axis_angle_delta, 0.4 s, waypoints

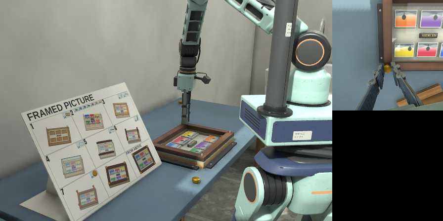R 432 267 65, 0 0 -100, -93 38 0, 22. Base. Camera -940 536 516, 95 -13 -29, -13 -99 2

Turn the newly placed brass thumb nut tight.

position: 0.0 -0.4 -0.5; rotation: -0.01 0.01 -1.00 34.1; gripper: 1.2
base: 0.0 0.0 0.0
